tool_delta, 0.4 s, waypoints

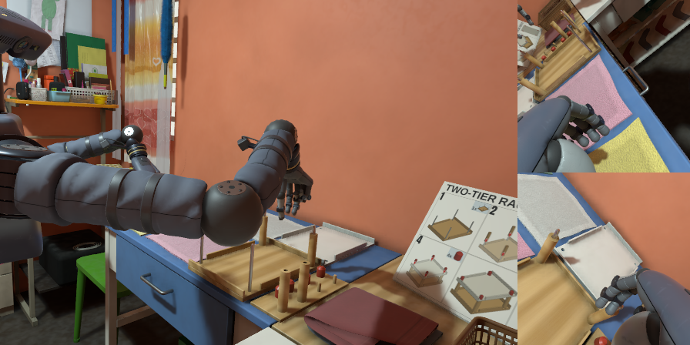R 89 258 904, 1 100 -1, 46 0 89, 46, tips 15 16 124, 24 77 125, 7 78 126, -10 40 66, -21 39 60. L -363 329 1193, 0 100 0, -70 0 72, 50, tips 15 -15 124, 21 -79 125, 4 -79 125, -12 -80 122, -28 -82 109. Base. Camera 432, 1 18 98, 100 -7 0

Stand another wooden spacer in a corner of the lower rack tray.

R415410511500501500500t500500500r500500500l500500500 L500500500500500500501t500500500i500500500m500500500r500500500l500500500
